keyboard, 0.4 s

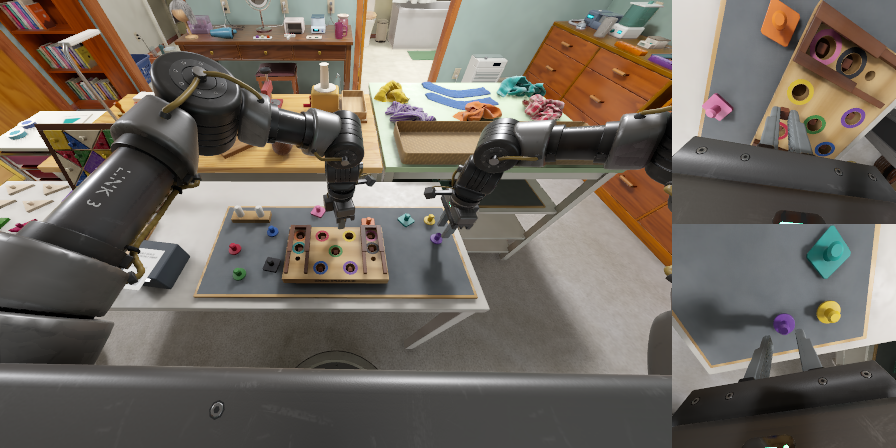R 324 545 392, 0 100 0, 1 0 100, 32. L 13 531 405, 0 100 0, 22 0 -97, 12. Base. Head 1 53. Camera 623, 0 80 60, 100 0 0

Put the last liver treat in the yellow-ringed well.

L> d23 f8 s12 e10 x2
